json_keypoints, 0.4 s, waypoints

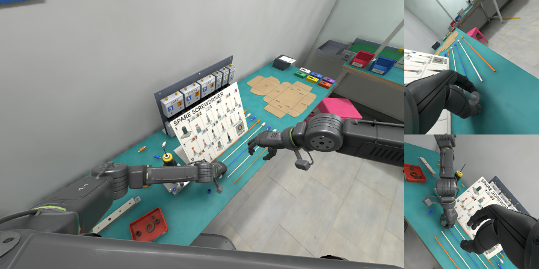R 402 -168 257, 0 0 -100, 50 87 0, 31, tips 13 18 105, 20 61 105, 5 61 105, -8 34 56, -18 33 50. L 420 -55 13, 0 0 -100, -77 64 0, 26, tips 13 -20 105, 20 -58 105, 5 -58 105, -8 -34 56, -18 -33 50. Base. Head 4 52. Camera 128 4 702, 61 5 -79, 8 -100 0
{"right": {"points": [401.9, -168.5, 376.7, 389.3, -190.5, 256.7, 414.6, -146.4, 256.7], "thumb": [12.8, 17.6, 104.6], "index": [19.8, 61.1, 105.1], "middle": [5.4, 61.1, 105.3], "ring": [-8.3, 33.9, 55.8], "little": [-18.0, 32.8, 50.3]}, "left": {"points": [419.6, -54.9, 133.4, 402.4, -40.2, 13.4, 437.4, -69.4, 13.5], "thumb": [12.7, -20.1, 104.6], "index": [19.9, -58.1, 105.3], "middle": [5.3, -58.3, 105.4], "ring": [-8.1, -34.2, 55.8], "little": [-18.1, -33.0, 50.3]}, "base": [0.0, 0.0, 0.000], "head": [0.076, 0.908]}

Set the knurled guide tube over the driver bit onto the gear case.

{"right": {"points": [401.8, -168.3, 376.7, 389.4, -190.3, 256.7, 414.6, -146.5, 256.7], "thumb": [13.0, 17.5, 104.6], "index": [19.7, 61.2, 105.1], "middle": [5.3, 61.4, 105.3], "little": [-17.8, 32.8, 50.4]}, "left": {"points": [419.7, -54.9, 133.4, 409.3, -45.8, 13.4, 430.8, -63.8, 13.4], "thumb": [12.6, -26.5, 103.9], "index": [20.1, -54.4, 104.7], "middle": [5.3, -53.9, 104.7], "ring": [-8.1, -34.2, 54.9], "little": [-18.1, -33.0, 49.3]}, "base": [0.0, 0.1, 0.000]}
